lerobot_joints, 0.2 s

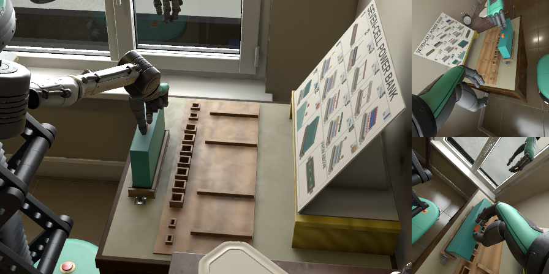R joints 98 39 -113 108 113 -38 -43, 387 -5 945, 2 1 -100, -10 99 1, 22, tips 15 28 124, 24 65 126, 6 65 126, -10 40 61, -22 40 54. L joints -3 47 28 117 81 -95 -39, 372 360 1022, 0 1 -100, -63 78 1, 32, tips 15 -23 124, 24 -70 126, 6 -70 126, -10 -40 66, -22 -39 59. Torso joints 325. Base. Camera 626 -1024 1714, -8 79 -61, 99 11 0
{"right_j1.pos": 97.7, "right_j2.pos": 39.1, "right_j3.pos": -113.4, "right_j4.pos": 107.9, "right_j5.pos": 112.8, "right_j6.pos": -37.7, "right_j7.pos": -43.5, "right_grip.pos": 23, "right_thumb_x.pos": 15.0, "right_thumb_y.pos": 27.9, "right_thumb_z.pos": 124.4, "right_index_x.pos": 23.6, "right_index_y.pos": 65.2, "right_index_z.pos": 125.5, "right_middle_x.pos": 5.9, "right_middle_y.pos": 64.9, "right_middle_z.pos": 125.6, "right_ring_x.pos": -9.8, "right_ring_y.pos": 40.1, "right_ring_z.pos": 61.4, "right_little_x.pos": -21.9, "right_little_y.pos": 39.9, "right_little_z.pos": 54.5, "left_j1.pos": -2.7, "left_j2.pos": 46.8, "left_j3.pos": 27.8, "left_j4.pos": 117.5, "left_j5.pos": 80.8, "left_j6.pos": -95.2, "left_j7.pos": -38.7, "left_grip.pos": 33, "left_thumb_x.pos": 14.8, "left_thumb_y.pos": -23.2, "left_thumb_z.pos": 124.3, "left_index_x.pos": 24.1, "left_index_y.pos": -70.4, "left_index_z.pos": 125.6, "left_middle_x.pos": 6.0, "left_middle_y.pos": -70.3, "left_middle_z.pos": 125.7, "left_ring_x.pos": -10.1, "left_ring_y.pos": -40.2, "left_ring_z.pos": 65.8, "left_little_x.pos": -21.7, "left_little_y.pos": -38.9, "left_little_z.pos": 59.4, "t1.pos": 324.9, "forward.pos": 0.0, "left.pos": 0.0, "turn_left.pos": 0.0}

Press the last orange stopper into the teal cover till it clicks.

{"right_j1.pos": 99.6, "right_j2.pos": 39.2, "right_j3.pos": -114.2, "right_j4.pos": 109.2, "right_j5.pos": 111.3, "right_j6.pos": -37.1, "right_j7.pos": -39.3, "right_grip.pos": 23, "right_thumb_x.pos": 14.3, "right_thumb_y.pos": 28.0, "right_thumb_z.pos": 124.4, "right_index_x.pos": 23.6, "right_index_y.pos": 65.0, "right_index_z.pos": 125.6, "right_middle_x.pos": 5.9, "right_middle_y.pos": 64.8, "right_middle_z.pos": 125.7, "right_ring_x.pos": -9.8, "right_ring_y.pos": 40.0, "right_ring_z.pos": 63.3, "right_little_x.pos": -21.2, "right_little_y.pos": 38.8, "right_little_z.pos": 58.6, "left_j1.pos": -2.7, "left_j2.pos": 46.8, "left_j3.pos": 27.9, "left_j4.pos": 117.5, "left_j5.pos": 80.8, "left_j6.pos": -95.2, "left_j7.pos": -38.8, "left_grip.pos": 33, "left_thumb_x.pos": 14.7, "left_thumb_y.pos": -23.4, "left_thumb_z.pos": 124.3, "left_index_x.pos": 23.7, "left_index_y.pos": -71.2, "left_index_z.pos": 125.2, "left_middle_x.pos": 5.5, "left_middle_y.pos": -70.7, "left_middle_z.pos": 125.6, "left_ring_x.pos": -10.1, "left_ring_y.pos": -40.3, "left_ring_z.pos": 65.2, "left_little_x.pos": -21.2, "left_little_y.pos": -39.4, "left_little_z.pos": 59.0, "t1.pos": 324.9, "forward.pos": 0.0, "left.pos": 0.0, "turn_left.pos": 0.0}
